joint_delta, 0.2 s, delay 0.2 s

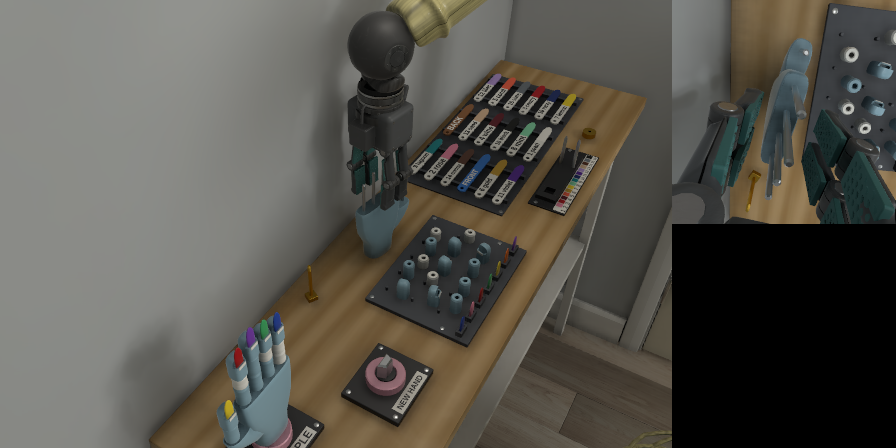R joints 125 4 60 95 -54 -65 160, 665 190 126, -1 0 -100, -100 -4 1, 45. Torso joints 499. Camera 106 793 791, 55 -50 -67, -70 -72 -3

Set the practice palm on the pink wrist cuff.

R486492483506486527507500
